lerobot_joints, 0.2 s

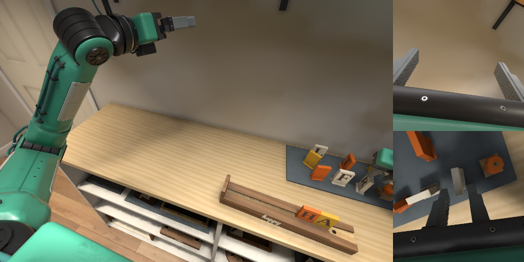R joints 79 62 -83 100 -112 76 53, 649 -395 109, 33 -8 -94, -22 -97 0, 27. L joints 56 51 -15 131 49 -71 -127, 577 259 494, 93 -35 -7, -31 -90 32, 110. Torso joints 654. Base. Camera 133 30 593, 70 27 -66, 35 -94 0
{"right_j1.pos": 79.2, "right_j2.pos": 61.8, "right_j3.pos": -82.8, "right_j4.pos": 100.4, "right_j5.pos": -111.6, "right_j6.pos": 76.2, "right_j7.pos": 53.4, "right_grip.pos": 25, "left_j1.pos": 56.3, "left_j2.pos": 50.5, "left_j3.pos": -14.7, "left_j4.pos": 131.3, "left_j5.pos": 48.5, "left_j6.pos": -70.5, "left_j7.pos": -127.1, "left_grip.pos": 100, "t1.pos": 654.0, "forward.pos": 0.0, "left.pos": 0.0, "turn_left.pos": 0.0}

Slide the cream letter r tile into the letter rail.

{"right_j1.pos": 77.3, "right_j2.pos": 60.7, "right_j3.pos": -83.3, "right_j4.pos": 98.5, "right_j5.pos": -112.9, "right_j6.pos": 74.1, "right_j7.pos": 53.2, "right_grip.pos": 25, "left_j1.pos": 56.3, "left_j2.pos": 50.5, "left_j3.pos": -14.8, "left_j4.pos": 131.3, "left_j5.pos": 48.5, "left_j6.pos": -70.5, "left_j7.pos": -127.1, "left_grip.pos": 100, "t1.pos": 654.0, "forward.pos": 0.0, "left.pos": 0.0, "turn_left.pos": 0.0}
